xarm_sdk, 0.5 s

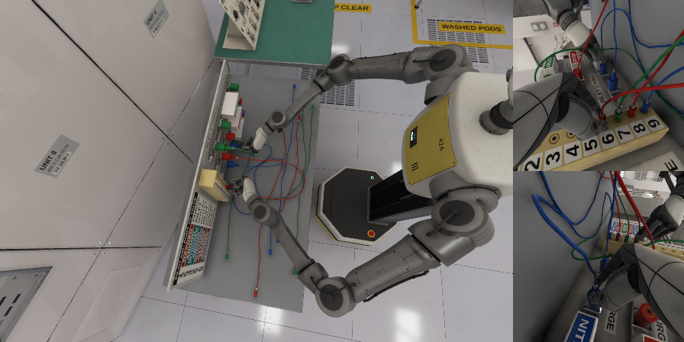R 766 -70 829, 86 1 -50, -1 100 0, 3, tips 16 37 134, 17 64 135, 7 47 75, -11 45 67. L 762 161 909, 87 0 -50, 0 100 0, 2, tips 17 -38 134, 17 -65 136, 7 -48 67, -11 -47 60. Base. Camera 546 369 1877, 12 -29 -95, -98 -16 -7
right.set_servo_cartesian([765.5, -69.7, 829.3, 179.9, 59.8, -179.8])
right.set_gripper_position(22)
right.move_thumb(16.3, 36.7, 133.9)
right.move_index(16.9, 64.1, 135.1)
right.move_middle(7.0, 47.3, 74.9)
right.move_ring(-10.7, 44.5, 67.2)
left.set_servo_cartesian([761.9, 161.5, 908.9, -179.6, 60.0, -179.4])
left.set_gripper_position(20)
left.move_thumb(16.5, -38.0, 133.7)
left.move_index(16.8, -64.9, 135.7)
left.move_middle(7.0, -48.4, 67.3)
left.move_ring(-11.0, -46.8, 60.2)
base.move(0.0, 0.0, 0.0)

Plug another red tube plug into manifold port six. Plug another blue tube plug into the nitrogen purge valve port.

right.set_servo_cartesian([764.0, -69.7, 829.7, 179.9, 59.7, -179.8])
right.set_gripper_position(91)
right.move_thumb(15.8, 30.8, 134.1)
right.move_index(16.6, 70.2, 135.0)
right.move_middle(7.0, 47.4, 78.2)
right.move_ring(-10.7, 43.7, 70.4)
left.set_servo_cartesian([761.3, 161.5, 909.4, -179.6, 60.1, -179.4])
left.set_gripper_position(93)
left.move_thumb(15.5, -31.6, 133.5)
left.move_index(15.9, -71.0, 134.8)
left.move_middle(7.0, -47.4, 74.3)
left.move_ring(-11.0, -45.8, 65.2)
